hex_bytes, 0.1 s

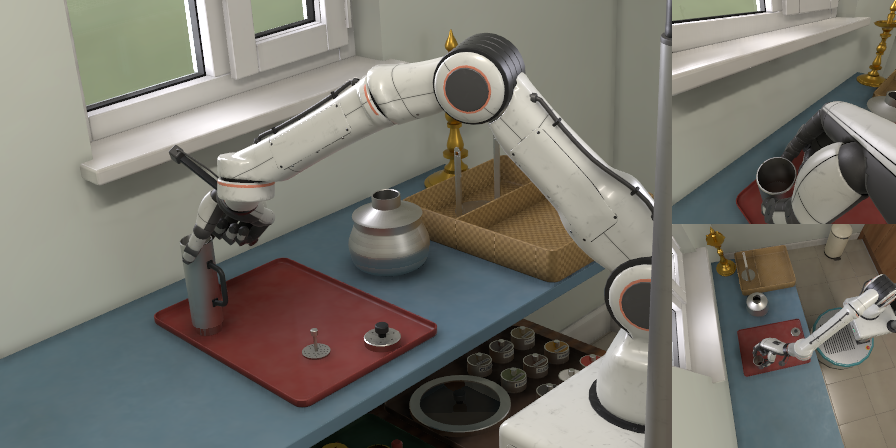R -300 775 1695, -57 80 21, 34 0 94, 31, tips 21 30 177, 22 102 178, 9 62 102, -14 57 91, -30 55 82. Camera 951, -3 41 91, 100 8 0

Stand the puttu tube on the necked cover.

8037FC7F6800800800E2580080D7FC8007F27F88018017E18017FF7EC80280E7E3
